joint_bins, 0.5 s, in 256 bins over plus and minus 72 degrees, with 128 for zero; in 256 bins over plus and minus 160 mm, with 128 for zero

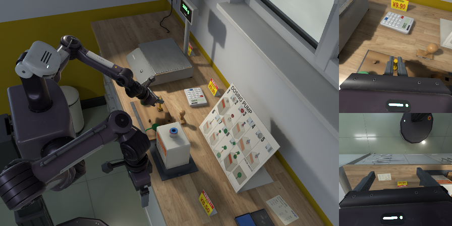R joints 31 143 -1 133 -80 58 122, 265 -355 1288, 0 0 -100, 0 100 0, 110. L joints 84 60 -109 101 -27 -38 -60, 626 295 990, 73 9 -68, 13 -99 0, 9. Torso joints 831. Base. Camera 71 -966 2248, 31 64 -70, 91 -41 3

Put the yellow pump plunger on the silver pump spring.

128 128 128 128 128 128 128 255 135 132 135 139 115 127 132 1 128 128 128 128
